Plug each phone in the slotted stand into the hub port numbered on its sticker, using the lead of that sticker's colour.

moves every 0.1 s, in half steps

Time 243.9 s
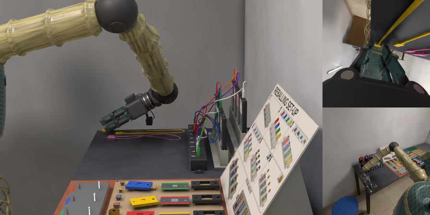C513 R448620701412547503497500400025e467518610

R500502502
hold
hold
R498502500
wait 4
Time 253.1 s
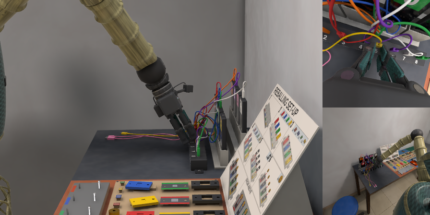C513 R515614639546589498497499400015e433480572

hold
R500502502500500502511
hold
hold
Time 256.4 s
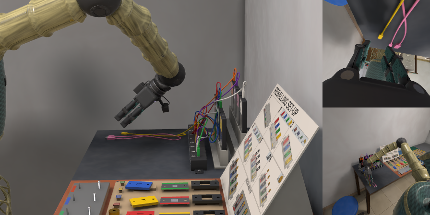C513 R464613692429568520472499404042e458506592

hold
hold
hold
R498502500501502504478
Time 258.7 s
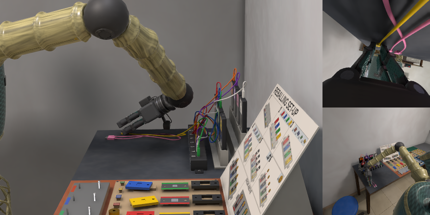C513 R464621692419552527468500405011e462520591

R500502502500500500485
hold
hold
hold
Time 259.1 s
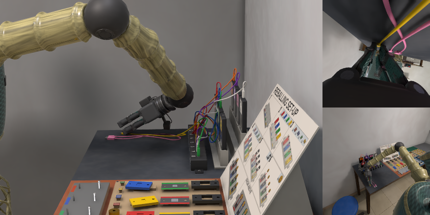C513 R464621692419552527468499405010e462520591

hold
hold
R500490498499500496500
R505474493496500491500
R516452480494498483500
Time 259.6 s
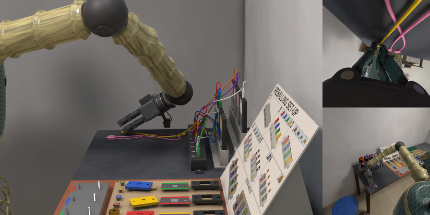C513 R464618691421554527468499405010e461517590

R530438467493496475500
R542436455490494471500e464430473
R548438447490492469500e461436471
R553442442490492469500
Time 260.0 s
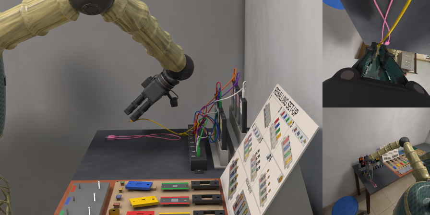C513 R473605682433571520471500404010e453502584

R555446440490492469500
R555448440491492467500
R555450438491492467500e457452470
R555452438491492467500e459460470
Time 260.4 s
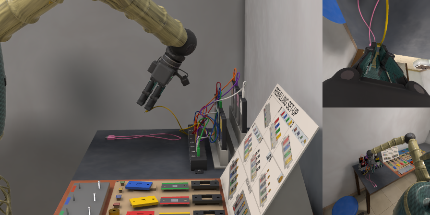C513 R485594668450586513476500403010e444490578

R555454438491492467500e457462470
R555456438491492467500e457464470
R555456438491492465500e457468468
R553460438493492465500
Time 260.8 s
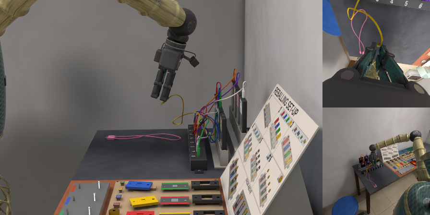C513 R497584654472596505482500402010e435483571

R552464436493492465500
R552468434493494465500
R552472434495492464500e457492458
R551478432495492464500e460504453
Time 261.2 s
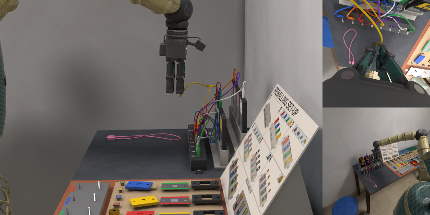C513 R508577640498600500487500401010e425480562

R553486430495492464500e462506453
R553494430497492464500e462512453
R551504430497492464500e464518452
R551512430497494464500e470528451
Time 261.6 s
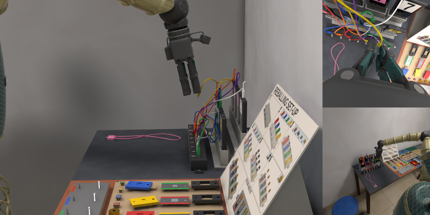C513 R519575625524597498493500400010e417483552

R552518434497494464500e474530454
R550528447497494468500e485528466
R546530464499496474500e494524479
R531528481498498482500e502518489
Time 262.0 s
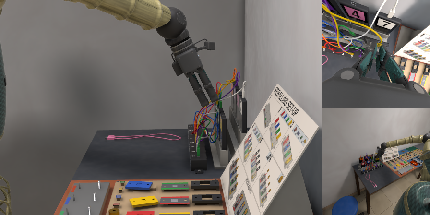C513 R530580613545589499497500400010e413489545

R519522492498500488500
R508514498499500494500
R502508502
hold
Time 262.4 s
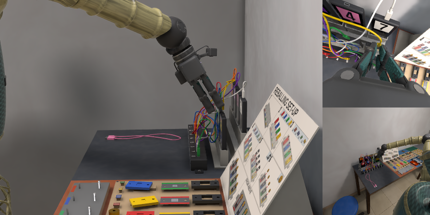C513 R532584612550587498497499400010e414490544

hold
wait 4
R500504500
R500506502
R500508502
